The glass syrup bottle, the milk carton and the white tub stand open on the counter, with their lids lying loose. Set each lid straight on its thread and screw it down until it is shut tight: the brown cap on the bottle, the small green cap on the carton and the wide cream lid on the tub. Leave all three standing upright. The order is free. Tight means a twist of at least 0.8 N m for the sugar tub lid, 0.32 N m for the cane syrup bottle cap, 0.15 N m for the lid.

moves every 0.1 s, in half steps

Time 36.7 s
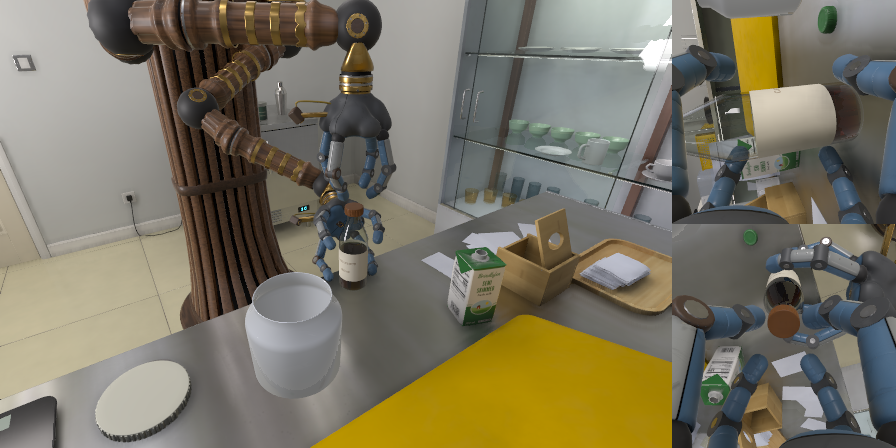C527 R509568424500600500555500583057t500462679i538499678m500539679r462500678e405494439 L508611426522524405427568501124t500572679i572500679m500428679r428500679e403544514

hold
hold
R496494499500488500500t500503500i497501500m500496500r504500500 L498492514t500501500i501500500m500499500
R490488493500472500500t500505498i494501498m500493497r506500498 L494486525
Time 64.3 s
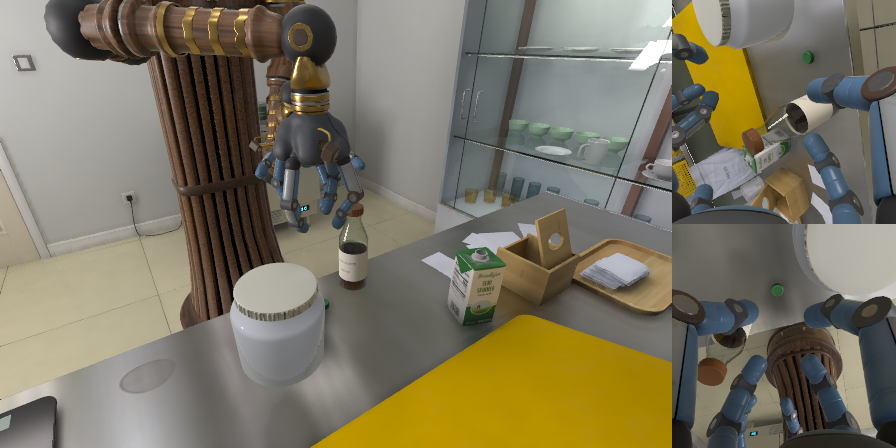C527 R490574401500600500408500539063t500456679i538500679m500538679r461500678e391496433 L487578441516564425422554531162t500543678i639500661m500361661r455500679e444605562

R510584522500404500500t500511500i495500500m500495500r504500500 L591460553490502499500e525504501
R507588517500410500500t500501499i497500499m500496499r503500499 L607476539485504500500e531502501
R506584514501428498500t500506497i485500495m500485494r514500495 L622488527484502499500
R503572511499448498500t500503500i499500500m500499500r502500500 L632498521482502499500
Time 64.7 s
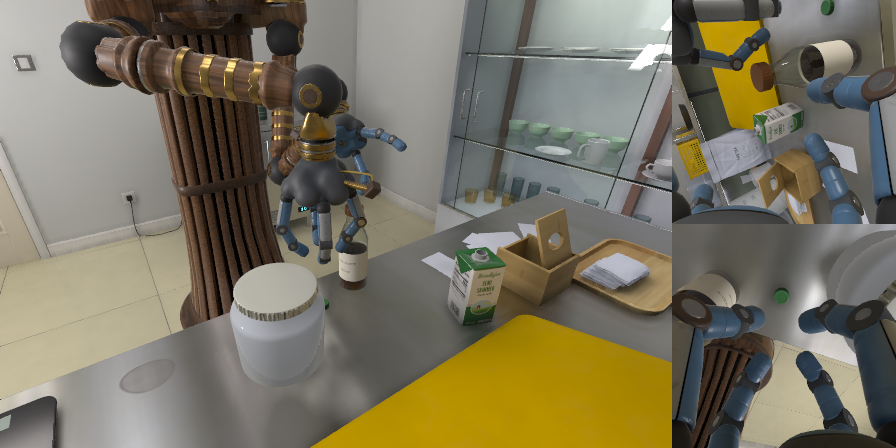C527 R492593404500600500402500478046t500464677i529500676m500529676r469500676e393506433 L511574448514556419423558527162t500542678i639500661m500361661r455500679e451606563

R500550508499470498500t500507499i493500498m500493498r506500498 L631502515480502498500
R498532506500488500500t500512496i487500494m500486494r513500494 L629506510480502498500
R499514504t500498501i504500502m500504502r496500502 L617516494482502499500
Rt500495503i509500504m500510504 L604530473486502498500e524486468
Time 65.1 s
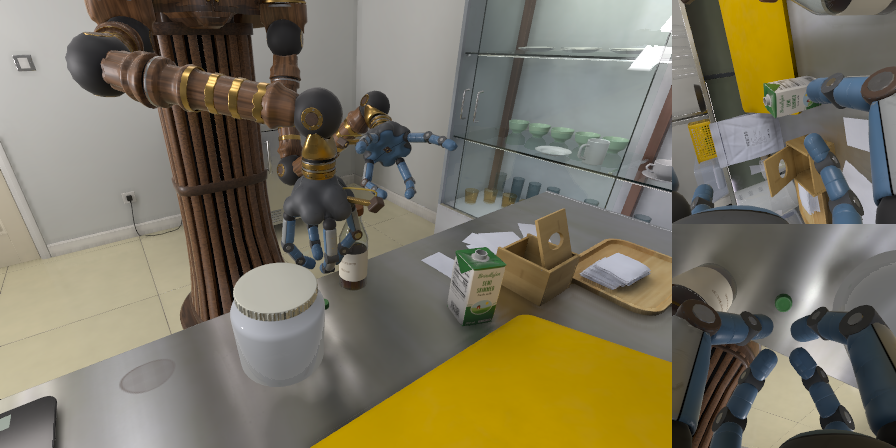C527 R492599404500600500405500469036t500469677i526500676m500525676r473500675e393511434 L538577447512545412424562521162t500542678i639500661m500361661r455500679e459605561

Ri512500505m500513505 L589548450489500496500e517480457
Rt500498501 L574562430492500498500
L565568417494498498500
L562570414495498496500
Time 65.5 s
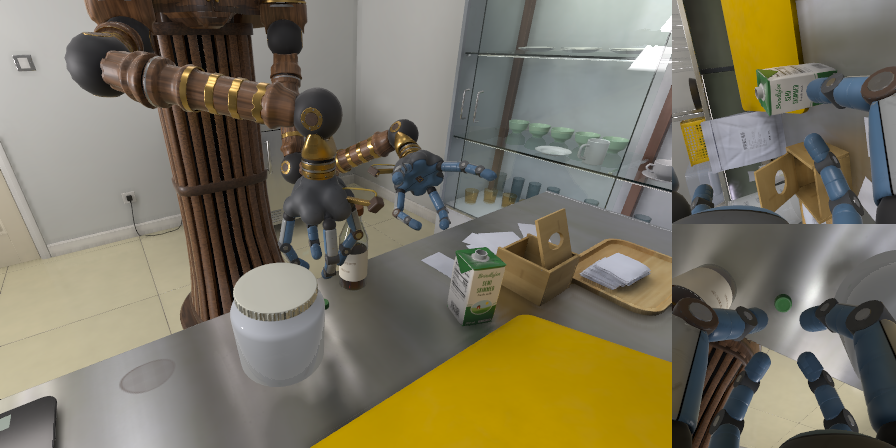C527 R492599404500600500405500469050t500465679i534500679m500534679r465500679e393511434 L555590431512540409425564518162t500542678i639500661m500361661r455500679e464600551

L555566423495500496500
L547556435
L532538451
L518524468499498498500
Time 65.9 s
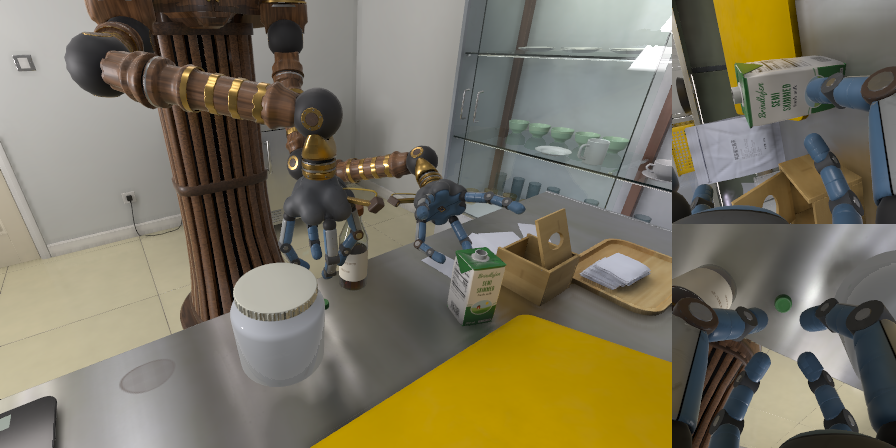C527 R492599404500600500405500469050t500465679i534500679m500534679r465500679e393511434 L565601418512538408426565517162t500542678i639500661m500361661r455500679e471594542

L507512485
L499502496
R499498502
hold
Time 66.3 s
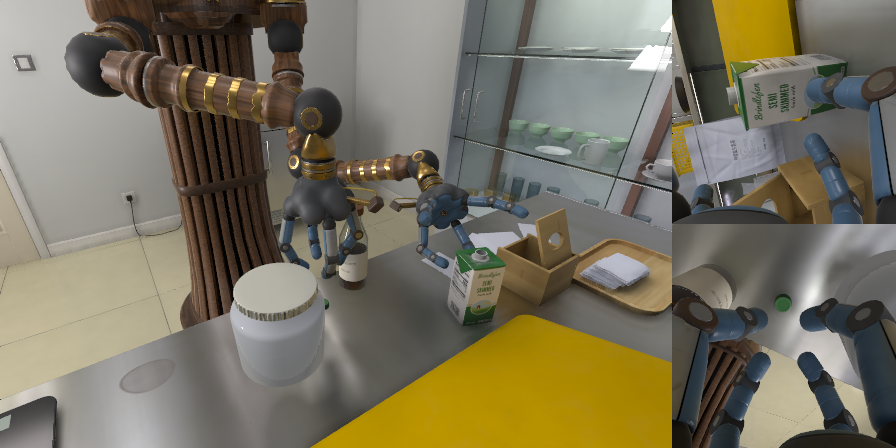C527 R492599404500600500405500469050t500465679i534500679m500534679r465500679e393511434 L565602417513537408426565517162t500542678i639500661m500361661r455500679e472593541

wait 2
R498498501
hold
R498498499
hold
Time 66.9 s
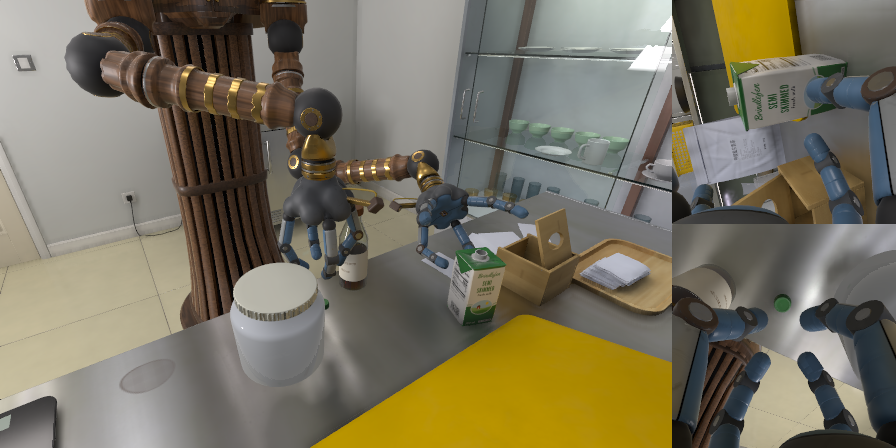C527 R492599404500600500405500469050t500465679i534500679m500534679r465500679e393511434 L565602416513538408426566516162t500542678i639500661m500361661r455500679e472593541

hold
hold
Lt500515501i490500507m500510507r489500501
Lt500516501i488500508m500512508
Lt500516501i487500508m500513508r489500501
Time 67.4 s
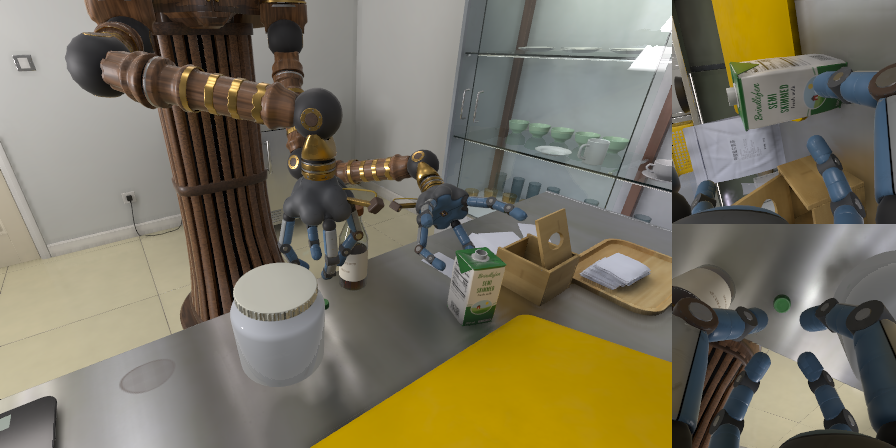C527 R492599404500600500405500469050t500465679i534500679m500534679r465500679e393511434 L565602416513538408426566516166t500554678i632500666m500368666r448500680e472593541

Lt500516500i487500507m500513507r490500500
Lt500514500i487500507m500513507r490500500
Li487500506m500513506r490500500
Li486500506m500514506r490500500
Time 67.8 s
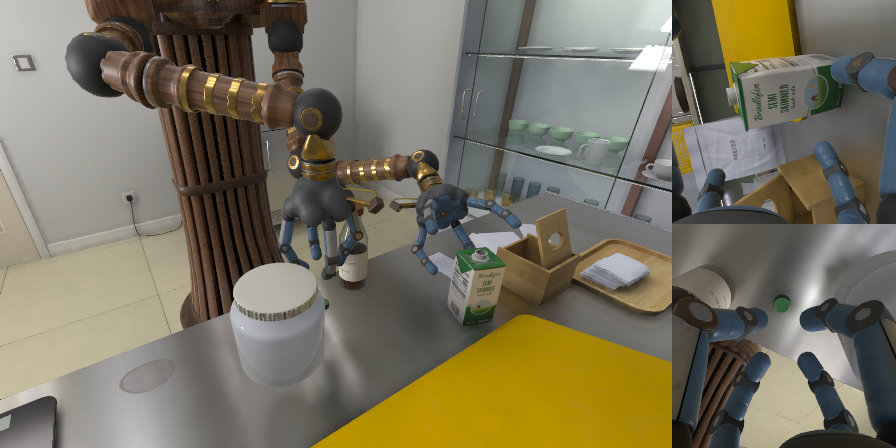C527 R492599404500600500405500469050t500465679i534500679m500534679r465500679e393511434 L565602416513538408426565517168t500571679i617500674m500383674r436500680e472593541

Li486500505m500514505r490500499
Li486500505m500514505r492500499
Lt500500499i486500504m500514504
Li488500503m500512503
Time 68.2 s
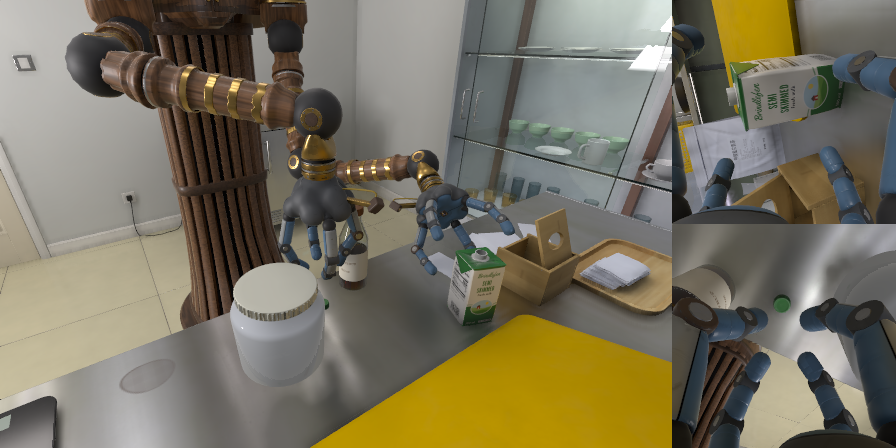C527 R492599404500600500405500469050t500465679i534500679m500534679r465500679e393511434 L565602416513538408426566517152t500572678i600500680m500400680r426500679e472593541

Li491500502m500509502
R499500504 Lt500501501i494500501m500506501
R499510504 Li495500500m500505500
R499524504 Lt500502501
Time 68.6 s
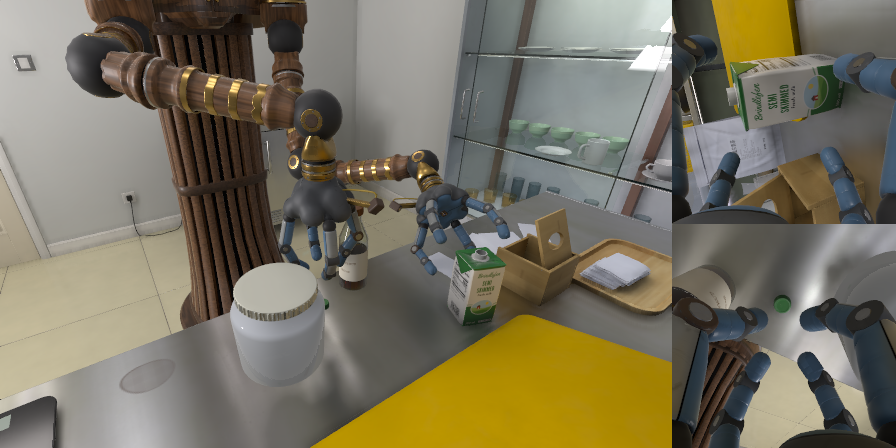C527 R492600404500600500405500469050t500465679i534500679m500534679r465500679e393511434 L565602417513538408426566517143t500573679i590500682m500410682r425500679e472593541

R501546502 Lt500502500i497500499m500504499
R501564502 Lt500502500i496500499m500504499
R499574504498500499500 Li496500499m500504499
R499570502 Li495500499m500505499
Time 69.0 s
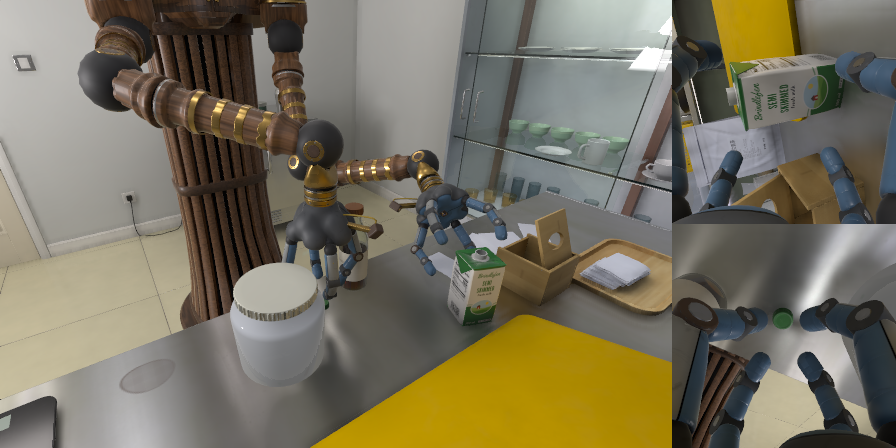C527 R492614404500600500405500469050t500465679i534500679m500534679r465500679e395518436 L565602416513538408426565517140t500575679i585500681m500415681r425500679e472593541

R499558504 Li495500499m500505499
R499542502 Li495500499m500505499
R498524501 Li495500499m500505499
R498510501 Li495500499m500505499
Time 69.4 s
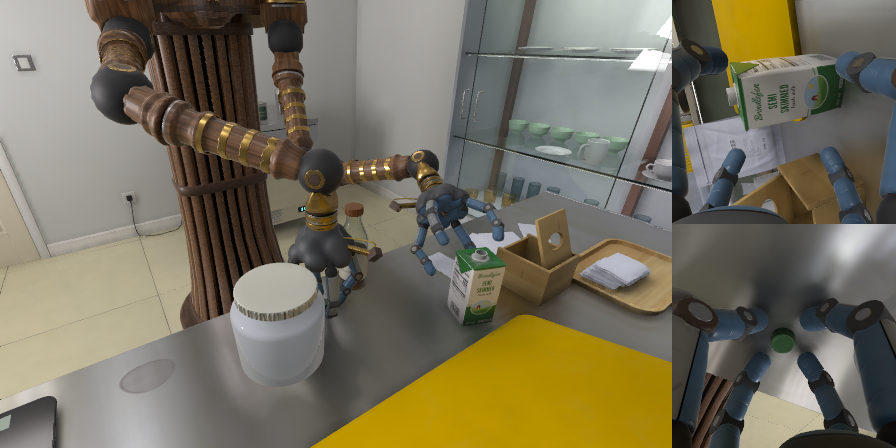C527 R492624404500600500405500469050t500465679i534500679m500534679r465500679e397524437 L565602416513538408426565517134t500575679i579500680m500421680r425500679e472593541

Li496500499
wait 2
Ri501500500
Rt500502500i498500500m500498500r502500500
Rt500508500i492500500m500492500r508500500
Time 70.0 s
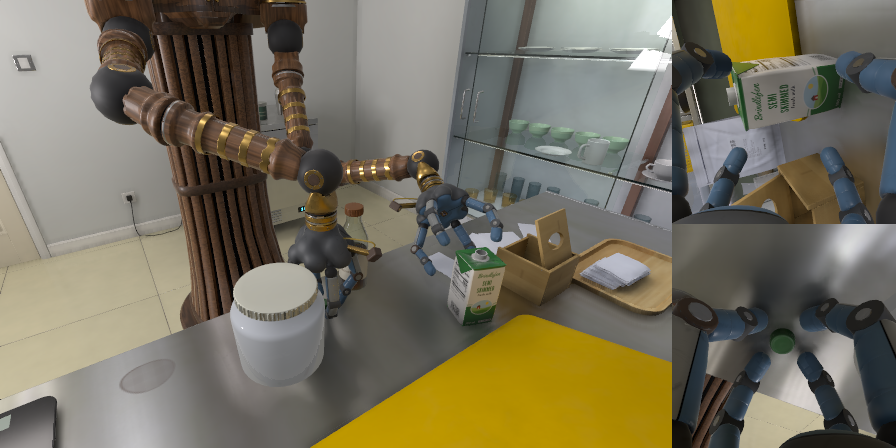C527 R492624404500600500405500469049t500466679i534500679m500534679r466500679e397524437 L565602417513538408426566516131t500575679i575500679m500425679r425500679e472593541

Rt500511500i489500500m500489500r511500500
Rt500511500i488500500m500488500r511500500
Rt500511500i488500500m500488500r512500500
Rt500502499i497500499m500497499r503500499
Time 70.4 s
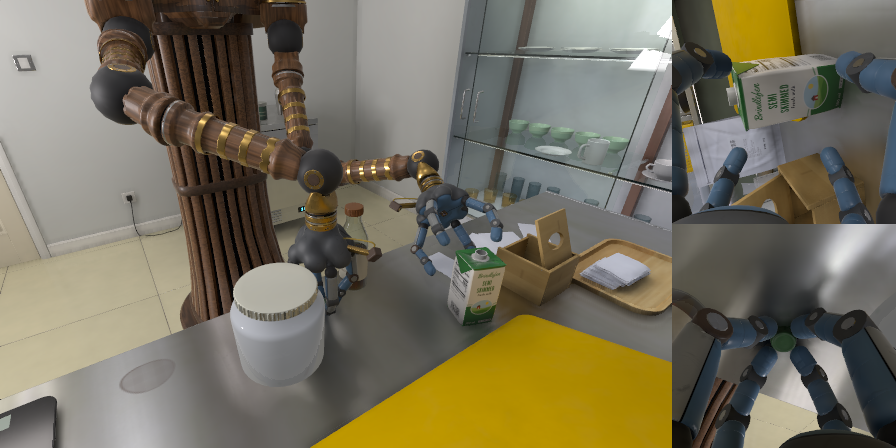C527 R492624404500600500405500469024t500478679i522500679m500522679r477500679e397524437 L565602417513538408426566516131t500575679i575500679m500425679r425500679e472593541

Rt500504497i494500496m500493496r507500496
Rt500507495i489500493m500488493r511500493
Rt500508496i489500494
Rm500489494
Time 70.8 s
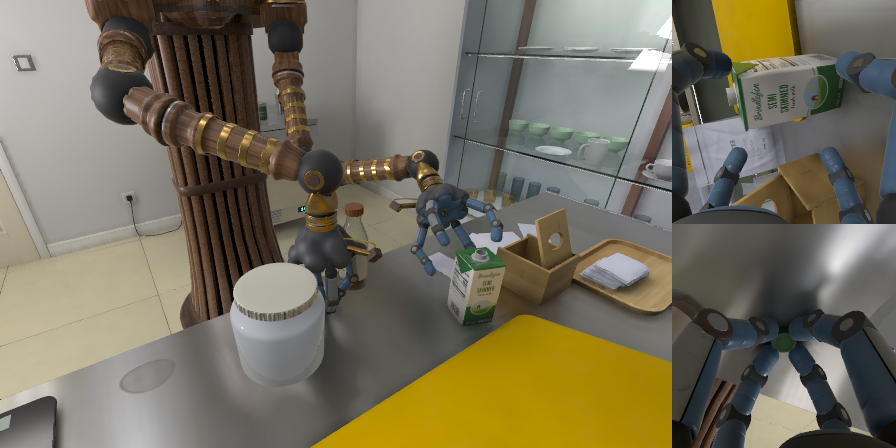C527 R492624404500600500405500469022t500479678i520500678m500521678r479500678e397524437 L565602416513538408426565516131t500575679i575500679m500425679r425500679e472593541

hold
hold
R499490504 L500502494t500499500i498500500m500502500r502500500
R499474504e501502502 L500506485t500495500i492500500m500508500r508500500
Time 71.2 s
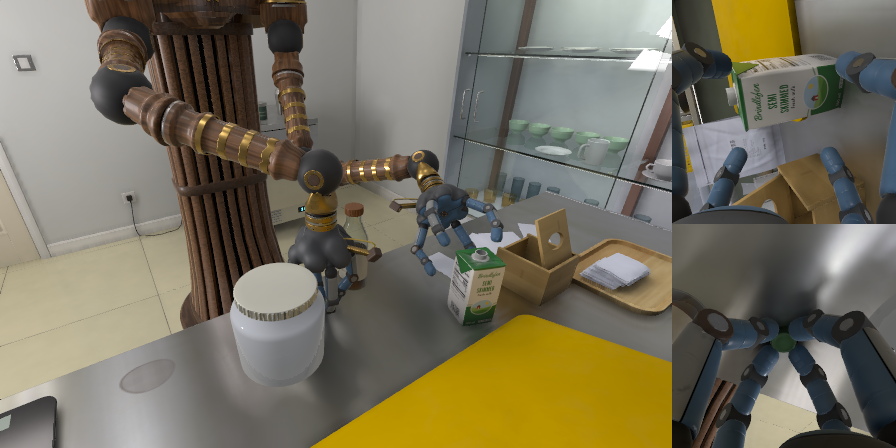C527 R492624404500600500405500469022t500479678i520500678m500521678r479500678e397524437 L566603416513538408426565517130t500575679i575500679m500425679r426500679e472593541

R499450502e499486498 L501510475t500499500i498500500m500502500r502500500
R496432501 L502516467r499500500
R498416501 L503518461t500501500i503500500e512472466
R499408504 L504520459
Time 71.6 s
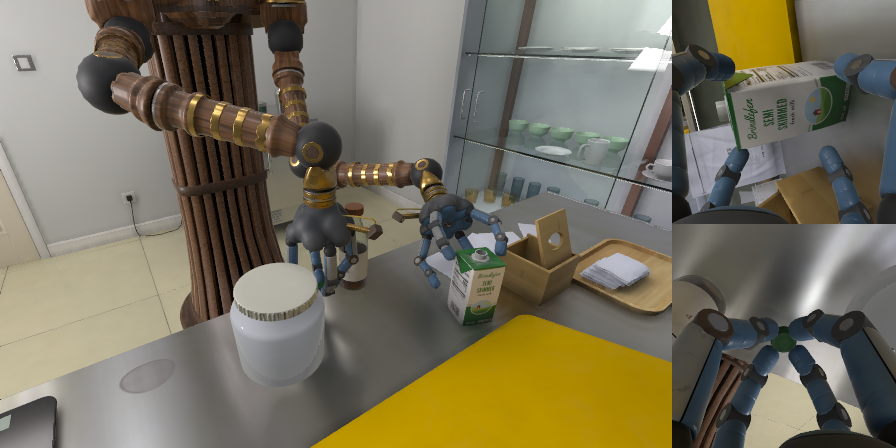C527 R492610404500600499405500469022t500479678i520500678m500520678r479500678e394517435 L566606408512537408426566517126t500573679i572500679m500428679r428500679e474589536

R499404502 L502518465
R499404504502498501500 L503514476
R504408507502488501500 L501506484
R510414509500474500500 L500502492
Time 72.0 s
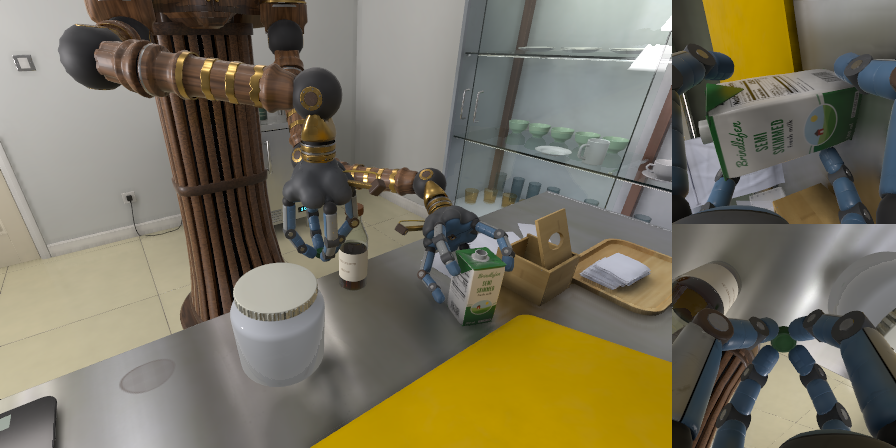C527 R493589404501600500406501465022t500479678i520500678m500520678r479500678e392506433 L567610402513537408426566517126t500573679i573500679m500427679r427500679e476585532

R517422512500452500500
R526432516499432502500
R531444522499418502500
R535450523499410502500
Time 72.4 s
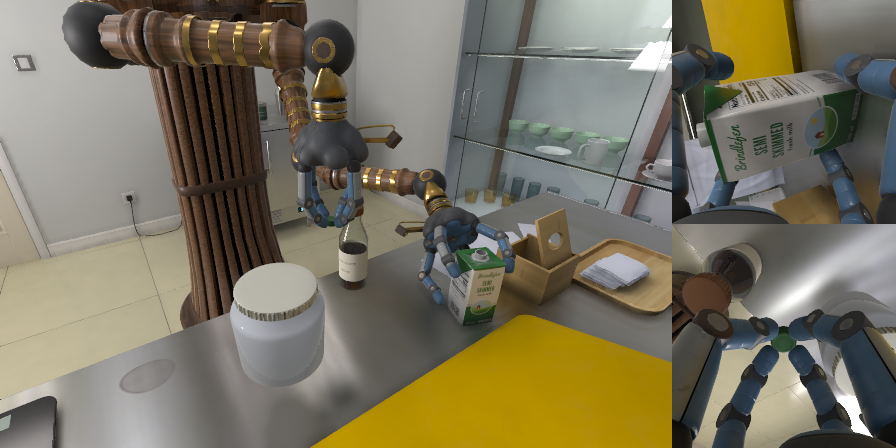C527 R498574407501600499433500426022t500479678i520500678m500520678r479500678e396498435 L567610401513538408426566517126t500573679i573500679m500427679r427500679e476585532

R533456523500412500500
R530458519500418500500
R523466515500434500500 L498498501
R515478511500456500500
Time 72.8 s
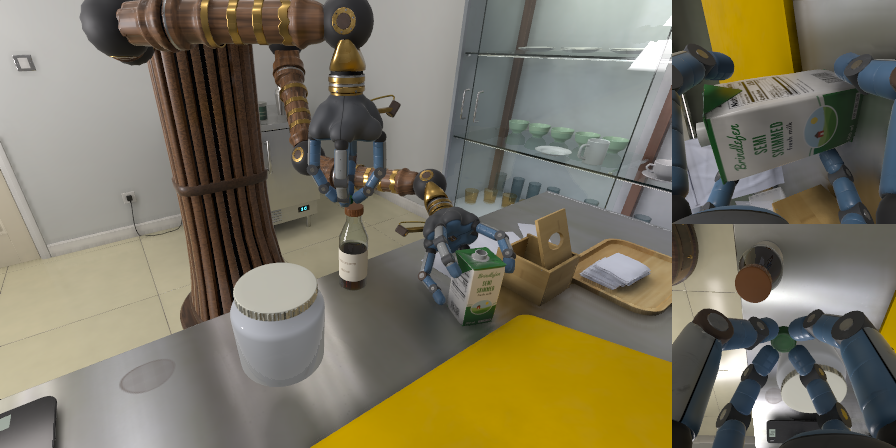C527 R505566411501600500488500401022t500479678i520500678m500520678r479500678e403495438 L567610401513538408426566516126t500573679i573500679m500427679r427500679e476585532

R508488509500478500500
R501494504500492500500
hold
hold
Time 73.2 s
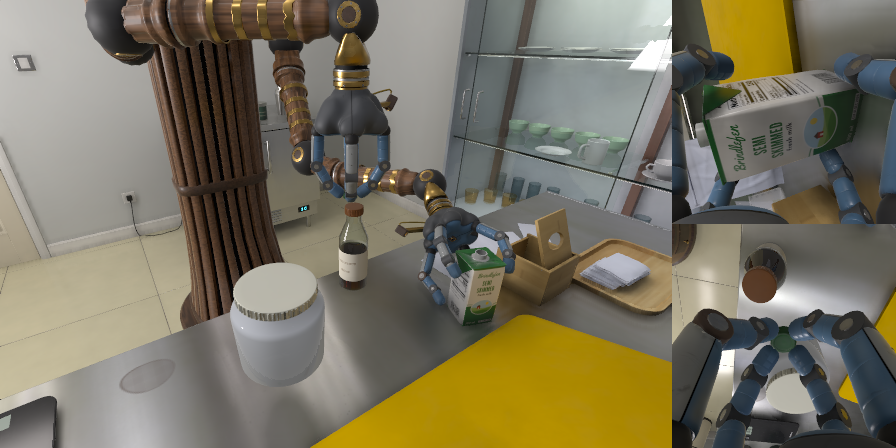C527 R506564412500600500499500400022t500479678i520500678m500520678r479500678e404494438 L567610401513538408426565516126t500573679i573500679m500427679r427500679e476585532

hold
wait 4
Lt500496500i496500500m500504500r504500500
Ri491499495m499490495 L499500502t500490500i491500500m500509500r509500500
Lt500488500i488500500m500512500r512500500
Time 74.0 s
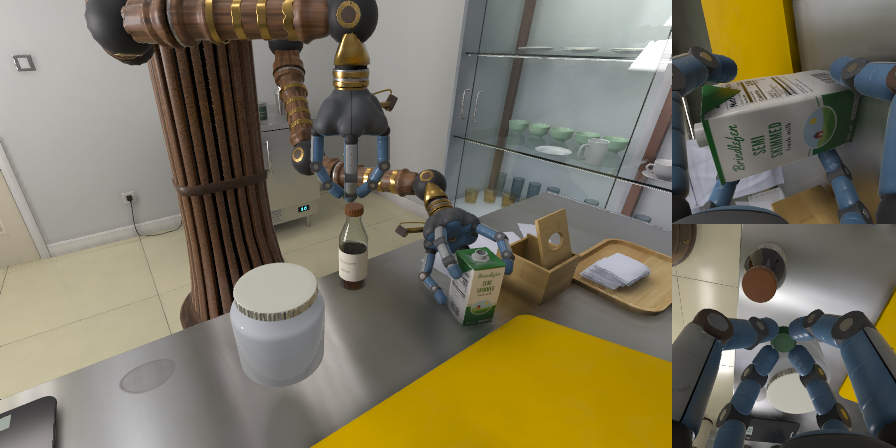C527 R506564412500600500498500400022t500479678i520499677m500520678r479500678e404494438 L567611401513538408426565517114t500567679i568500679m500433679r432500679e476585532

L498500501t500488500i488500500m500512500r512500500
L497500503t500488500i488500500m500512500r512500500
L497502503t500501500i488500500m500503500r512500500
R497498503 Lt500502500i492500500m501499500r499500500
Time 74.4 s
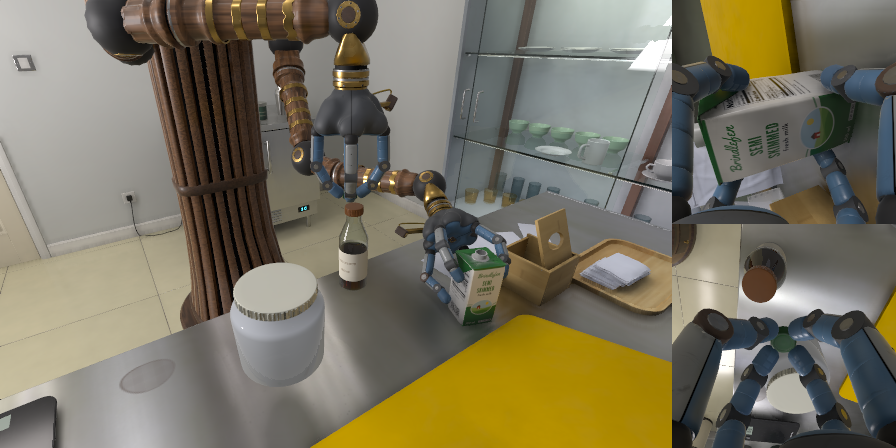C527 R506564412500600500498500400022t500479678i520499677m500520678r479500678e404494438 L567611401513537408426565516101t500560679i556501680m499440680r442499680e476585532

L499502502t500490498i490499497m502514497r512501497
Lt500480495i477499492m501527492r525501492
L499502502t500474493i467499488m501537488r535502488
Li469497489m504533489r532504489
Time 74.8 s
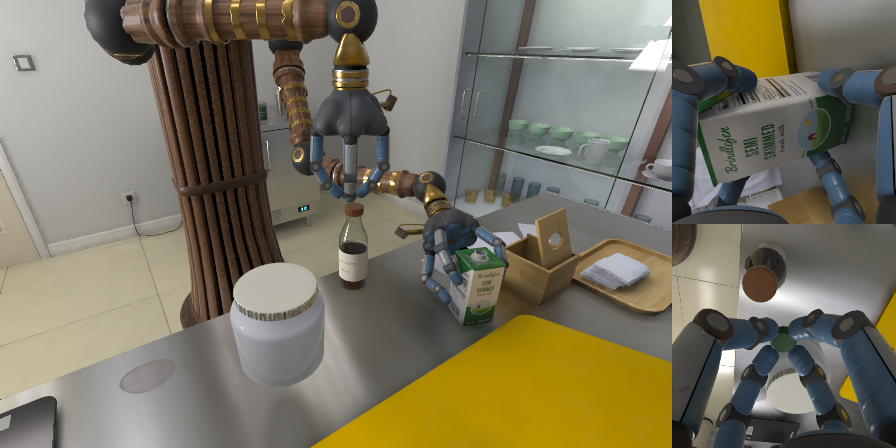C527 R506565412500600500498500400022t500479678i520499677m500520678r479500678e404494438 L567612401513538408426565517086t500555678i550506677m493449677r448494678e477585532

Lt500478493i473493490m508527491r529507490
Li474491491m511525492r527510491
R498498501 Li474490490m512525492r527511490
Li474489490r527512490
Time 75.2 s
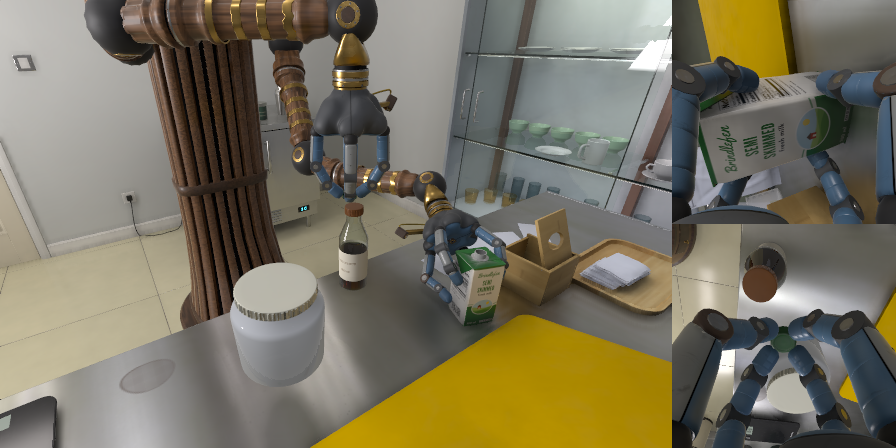C527 R506564412500600500498500400022t500479678i520499677m500520678r479500678e404494438 L567612401513538408426565517085t500553678i550506677m493449677r449494678e477585532

hold
R501498504500498500500 Li474488490m514525492r527514490
R510502509500492500500 L498494501
R522508517500482500500t500508496i491500496m501491495 L495492503i473487490m515525492r527516490
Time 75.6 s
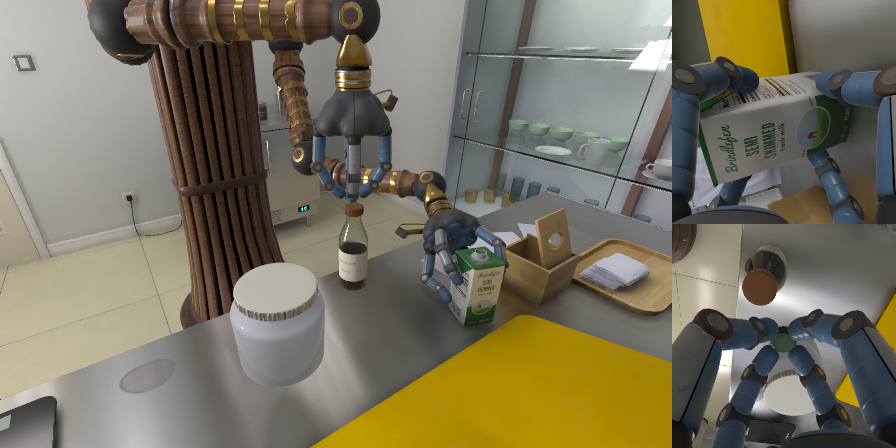C527 R508565413500600500503500400022t500479678i520499677m500520678r479500678e405494439 L567612401513538408426565517084t500553678i550506677m493449677r449495678e477585532

R544516528498466499500 L488488511
R563522540498452499500 L481484521i473485490m517524492r527516490
R578530551498440501500 L471486533
R589534557498434499500 L462488541i472484489m518524492r527517490
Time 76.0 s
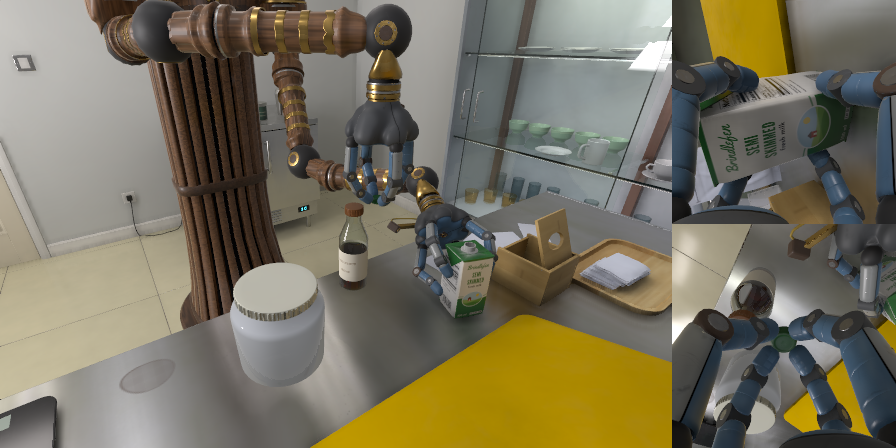C527 R523571421500600500541500409022t500479678i521500678m500521678r479500677e419498447 L562610407513538408426565517084t500553678i550506678m493449677r449495678e472589536

R584530553498438499500 L453492551
R570526544498446499500 L448492555i472483489m519524492r526518490
R549518532499462498500 L445494556i473482489m520524492r526519490
R529510521499476498500 L445496556e468534557
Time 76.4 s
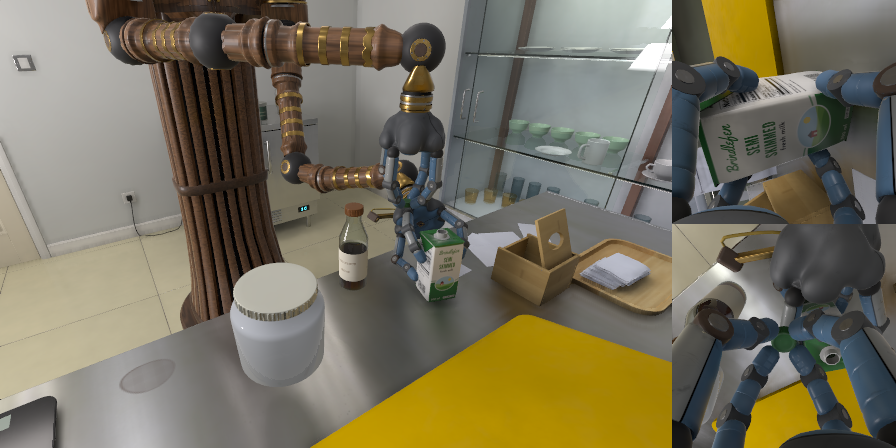C527 R537577429499600501570501429022t500479678i521499678m500521678r479500678e437502463 L552609419513538408426565516084t500553678i550505678m493450677r449496678e464599549

R510502509499488498500 L445498556i474481489m522523491r526520489e471532560
L446498553e479532563
R494498500498500499500m499490495r510499495 L452500548
L459502538i473480489m523523491r525520489
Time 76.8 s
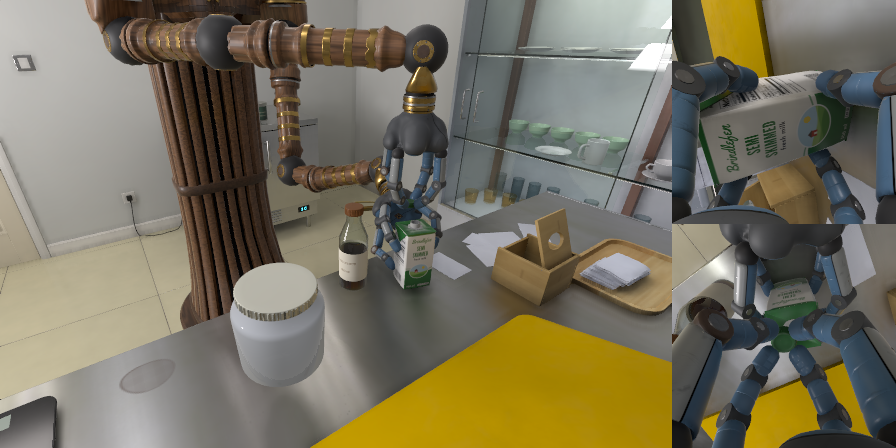C527 R538577430500600500573500432022t500479678i521500678m500521678r479500678e440503466 L541610430513538408426566516084t500553678i550505678m493450677r449497678e459607564

L473504527
L484504518i473479489
L489504509
L493502504
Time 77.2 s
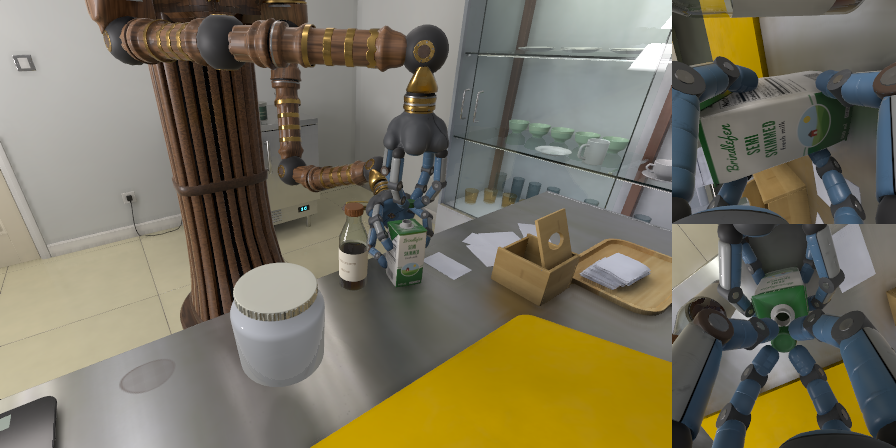C527 R539577430500600500573500432022t500479678i521500678m500521678r479500678e440503466 L538612433513538408426565516084t500553678i551505678m493450677r449497678e458609571

hold
hold
hold
hold
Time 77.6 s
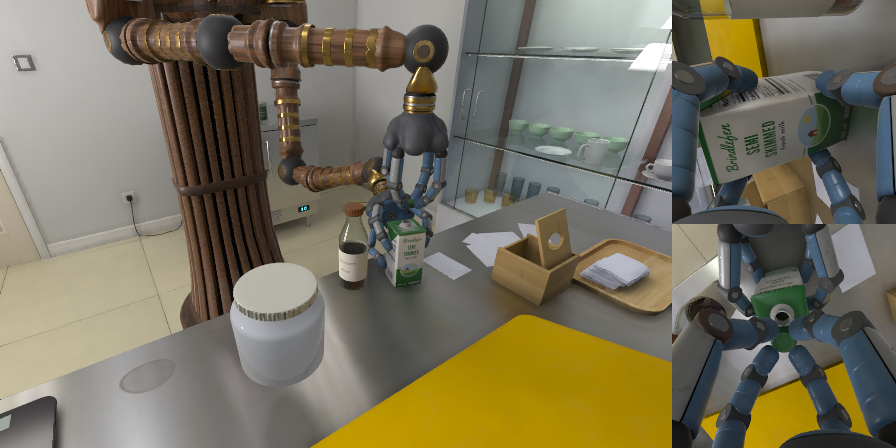C527 R539577430500600500573500431022t500479678i521500678m500521678r479500678e440503466 L538612433513538408426565517084t500553677i551505678m493450677r449497678e458609571

hold
R491496503
hold
hold
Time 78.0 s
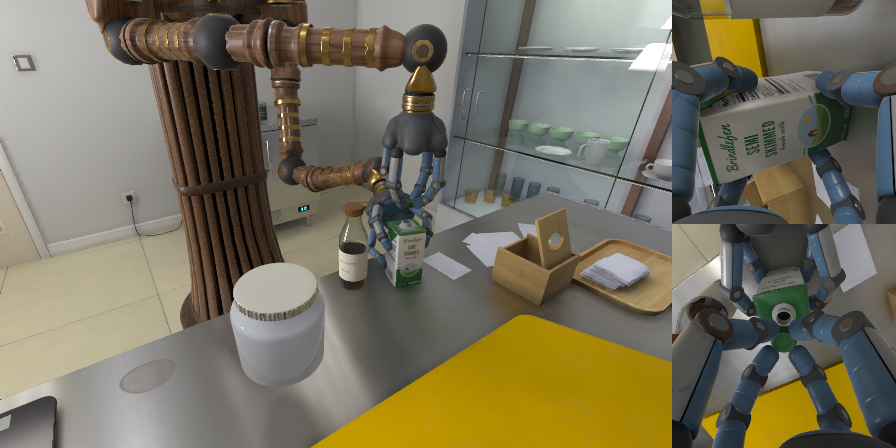C527 R538577430500600500573500431022t500479678i521500678m500521678r479500678e439502465 L538612433513538408426565517084t500553677i551505678m493450677r449497678e458609571

hold
R494506505500492500500
R494518505500484500500
R495528503500480500500
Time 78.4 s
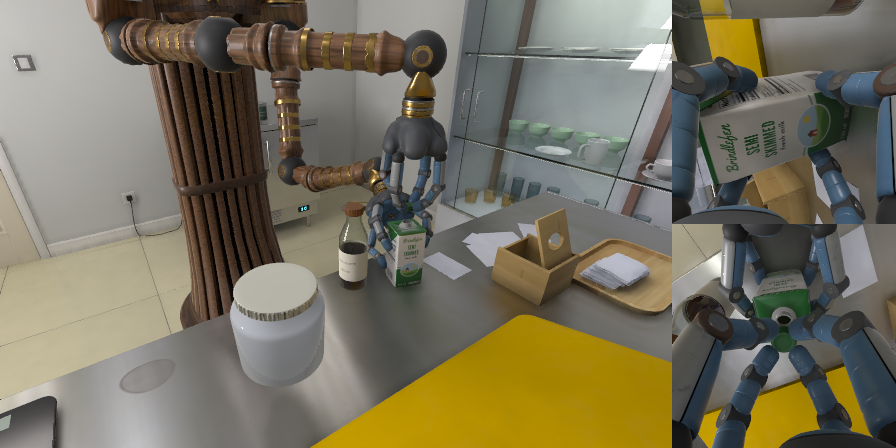C527 R538580430500600500578500437022t500479678i521500678m500521678r479500678e439504465 L538612433513538408426565517083t500553677i551505678m493450677r449497678e458609571

R495534503501480498500
R495532503501486498500
R493526502500492500500
R494518505
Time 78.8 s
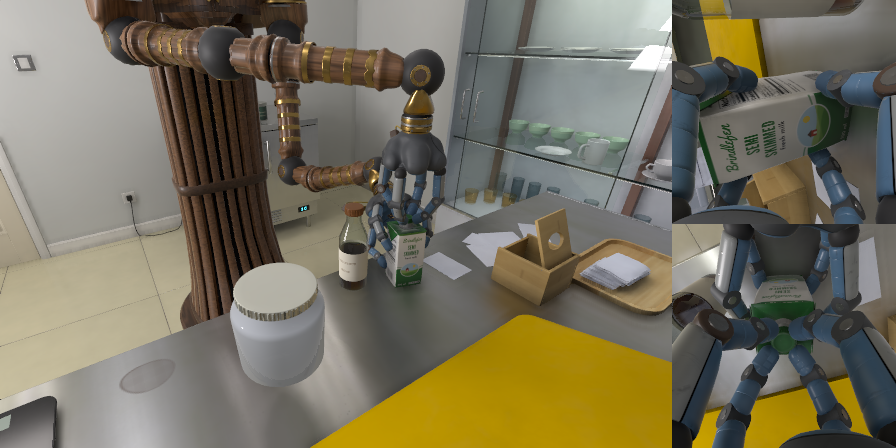C527 R538587430500600500584501445022t500479678i521500678m500521678r479500678e440507467 L538612433513538408426565517083t500553677i551505678m493450677r449497678e458609571

R495512503
R495506503
R495504503
hold
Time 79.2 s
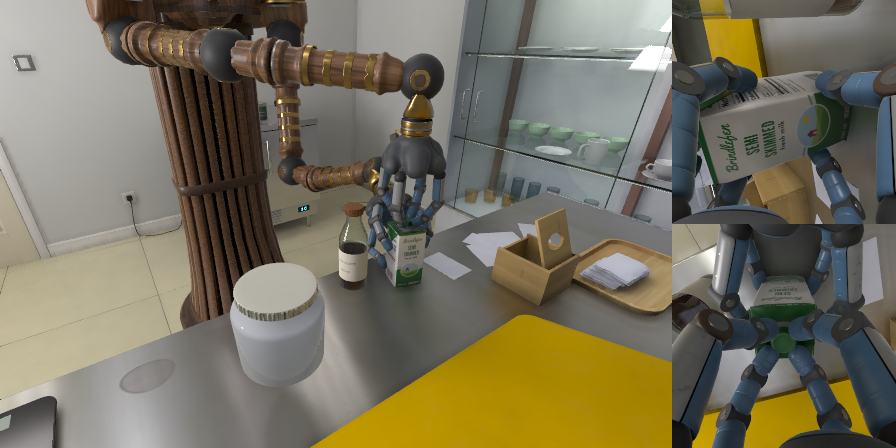C527 R538588430500600500584500445022t500479678i520499678m500521677r479500677e440509467 L538612433513538408426565517084t500553677i551505678m493450677r449497678e458609571

hold
R494504505501522498500t500511494i487501493m500487494r513500493
R494504505501546498500t500517490i477501487m500478487r523500487 Lt499481494i473479488m523524491r526520489
R495504503500570500500t500521487i472501482m500472482r528500482
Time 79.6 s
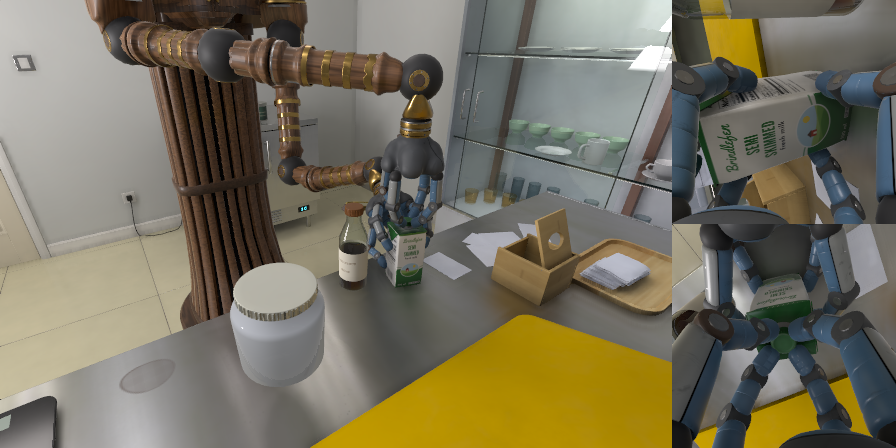C527 R538588430500600500569500427021t500480677i520500677m500520677r480500677e440509466 L538612433513538408426565517084t500553677i551504678m493449677r449497678e458609571

R495504503500586500500
R494502505500594500500
R493502504500596500500
R495502503500596500500
